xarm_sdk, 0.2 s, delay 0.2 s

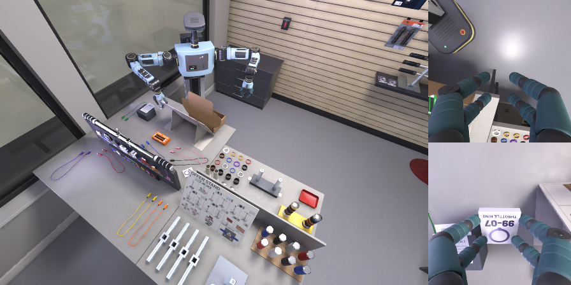R 298 -360 916, -13 5 -99, 79 61 -8, 52, tips 19 -34 131, 19 34 131, -19 26 130, -19 -28 131. L 451 338 1001, 0 0 -100, 57 82 0, 26, tips 18 21 130, 19 -21 131, -19 -21 131, -19 21 131. Base. Camera 1572 -275 1930, -59 19 -79, 27 96 3
right.set_servo_cartesian([298.3, -360.0, 916.0, -175.6, -6.7, 127.2])
right.set_gripper_position(395)
right.move_thumb(18.7, -33.9, 130.7)
right.move_index(18.6, 34.1, 131.1)
right.move_middle(-18.6, 26.1, 130.2)
right.move_ring(-18.6, -27.5, 130.5)
left.set_servo_cartesian([450.7, 338.2, 1001.2, -179.9, 0.0, 145.4])
left.set_gripper_position(199)
left.move_thumb(18.5, 21.2, 130.4)
left.move_index(18.6, -21.1, 130.9)
left.move_middle(-18.6, -20.8, 130.7)
left.move_ring(-18.6, 20.8, 130.9)
base.move(0.0, 0.0, 0.0)

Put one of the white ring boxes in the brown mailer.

right.set_servo_cartesian([275.0, -235.3, 915.7, -167.4, -9.5, 126.4])
right.set_gripper_position(281)
right.move_thumb(18.7, -23.0, 128.7)
right.move_index(18.6, 15.4, 127.2)
right.move_middle(-18.6, 18.5, 128.1)
right.move_ring(-18.6, -20.7, 128.9)
left.set_servo_cartesian([450.9, 338.3, 1001.1, -179.9, 0.1, 145.4])
left.set_gripper_position(197)
left.move_thumb(18.5, 21.0, 130.4)
left.move_index(18.6, -21.6, 130.6)
left.move_middle(-18.6, -20.9, 130.7)
left.move_ring(-18.6, 21.7, 131.0)
